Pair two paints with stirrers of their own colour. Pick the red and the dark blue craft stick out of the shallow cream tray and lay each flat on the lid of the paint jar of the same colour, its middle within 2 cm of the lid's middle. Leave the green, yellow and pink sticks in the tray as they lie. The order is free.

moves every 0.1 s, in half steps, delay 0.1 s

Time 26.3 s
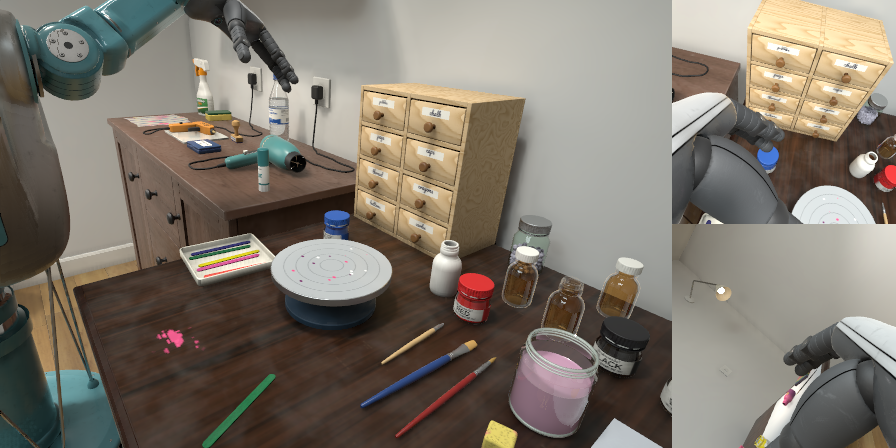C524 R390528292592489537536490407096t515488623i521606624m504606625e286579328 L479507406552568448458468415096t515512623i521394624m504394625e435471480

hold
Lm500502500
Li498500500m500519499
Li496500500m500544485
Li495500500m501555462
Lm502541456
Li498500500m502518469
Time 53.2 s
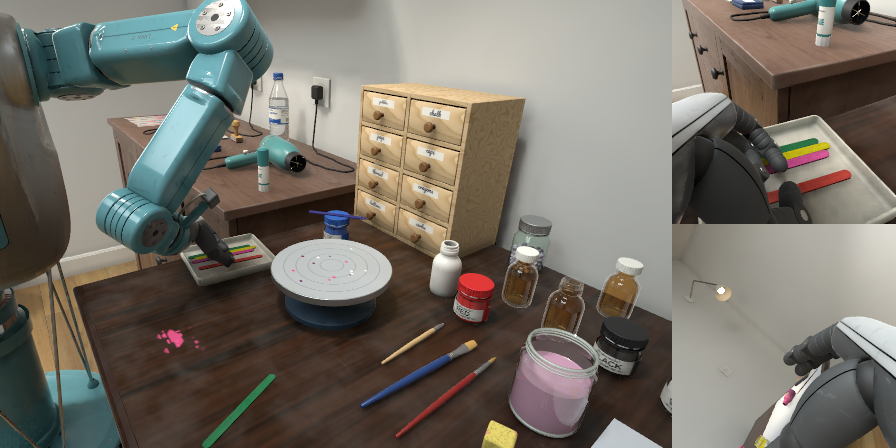C524 R390528292592489537536490407096t515488623i521606624m504606625e287580328 L460587409558576531547500412005t518467606i518439608m507456574e467499407

L504510499496498505500
L503512501498500504500
L500512500
L500512500500500500500
L500512500
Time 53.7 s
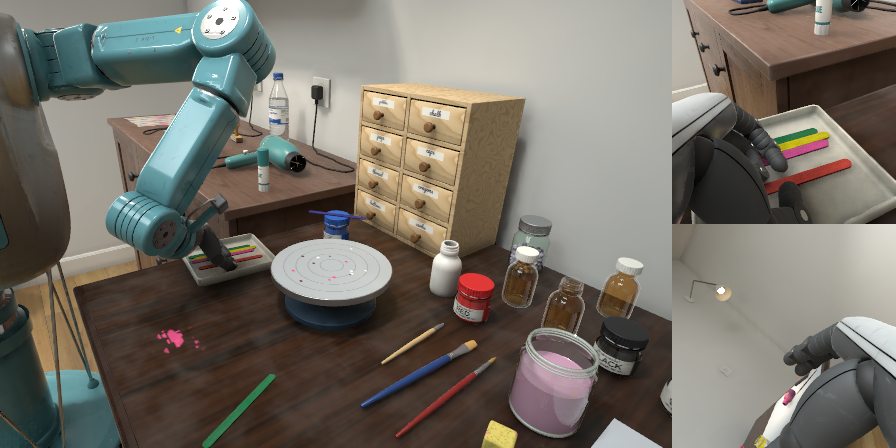C524 R390528292592489537536490407096t515488623i521606624m504606625e287580328 L460589409555578530547500412005t518467606i518439608m507456574e468500409

L500510500
L500500500
Lt499500501
Li499500501
hold
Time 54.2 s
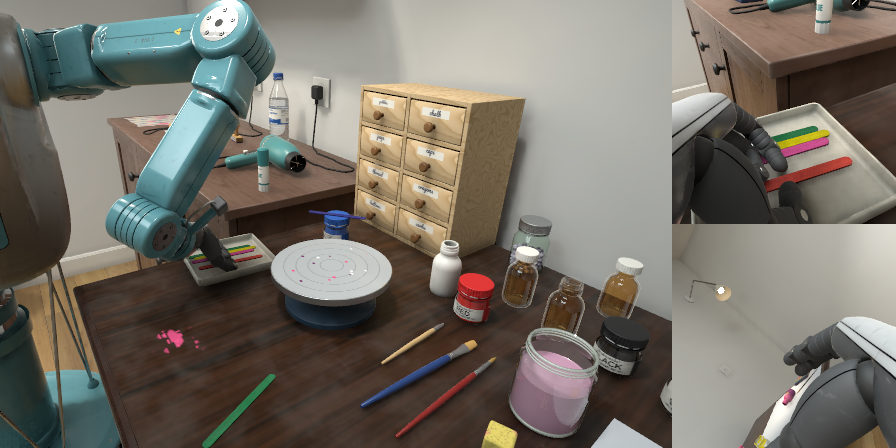C524 R390528292592489537536491407096t515488623i521606624m504606625e287580328 L460590409555578530547500412005t518467606i518439608m507456574e467500408

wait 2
Lt500495500i501505500
hold
Li501505500
Li501505500
Lt500502499i500502499
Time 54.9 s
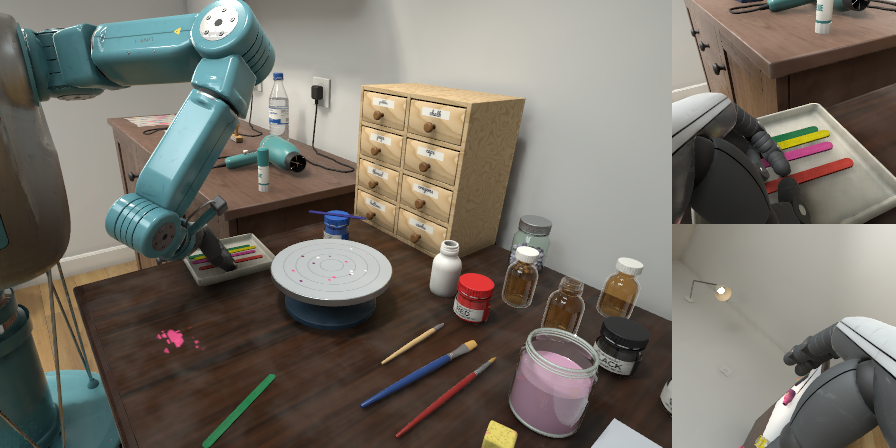C524 R390528292592489537536490407096t515488623i521606624m504606625e287580328 L460589409555578530547500412000t518464607i519444609m507456574e467500408

Lt500499498i500503497m500501497
hold
Lt500496499i500503499m500500497
Lt500497499i500502500m500500497
Lm500500497
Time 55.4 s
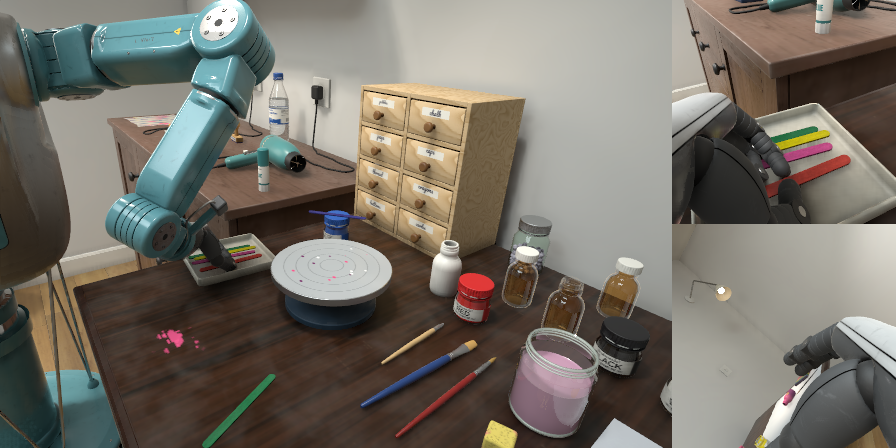C524 R390528292592489537536490407096t515488623i521606624m504606625e287580328 L460590409555578530547500412000t518465606i519445607m507456571e467500408

Lt500497498m500500497
Lt500496498i501503499m500500497
Lm500500497
hold
Lt500497499m500499499
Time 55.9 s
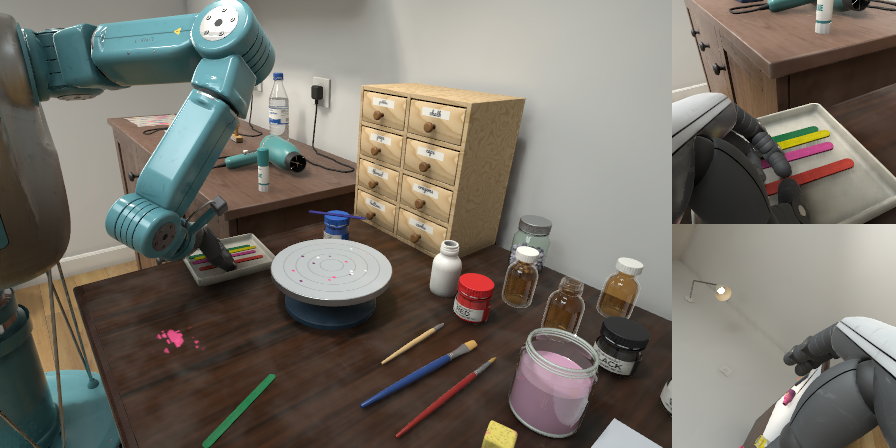C524 R390528292592489537536490407096t515488623i521606624m504606625e287580328 L460590409555578530547500412000t518465606i519445608m507456566e467500408

Li500502499m500499500
L500500500m500500501
L500492500m500500502
L503482501
L504462499
L508442497
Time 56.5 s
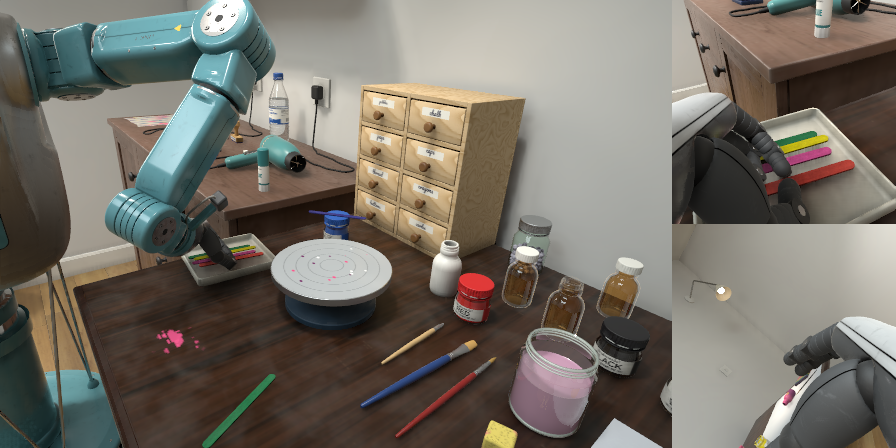C524 R390528292592489537536490407096t515488623i521606624m504606625e287580328 L461586409555578530547500412000t518465607i519445608m507456567e467497410

L517420493500502500500
L530406491500504500500
L546402485502512499500e491446547
L560408481502520499500i500503498e490454546
L572418477502528499500e488460540
